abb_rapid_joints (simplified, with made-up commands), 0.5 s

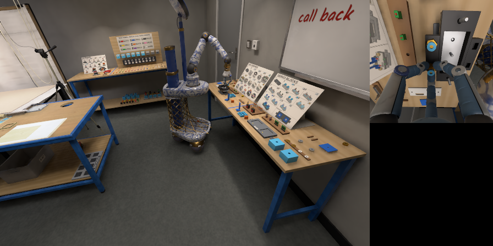R joints -55 30 -54 125 39 43 161, 421 63 800, 0 2 -100, -99 12 0, 11, tips 0 -14 146, 11 6 146, -13 7 146. Torso joints 430. Base. Camera 429 -1674 1392, -25 81 -53, 97 24 -9
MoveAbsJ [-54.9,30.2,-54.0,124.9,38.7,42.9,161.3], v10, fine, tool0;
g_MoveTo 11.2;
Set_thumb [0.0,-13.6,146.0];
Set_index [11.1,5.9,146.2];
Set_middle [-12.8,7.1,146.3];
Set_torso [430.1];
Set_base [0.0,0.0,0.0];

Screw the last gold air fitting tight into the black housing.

MoveAbsJ [-56.1,30.9,-55.6,124.9,39.8,43.5,165.3], v20, fine, tool0;
g_MoveTo 0.0;
Set_thumb [0.0,-7.6,143.0];
Set_index [1.1,2.9,141.2];
Set_middle [-4.8,-0.9,141.3];
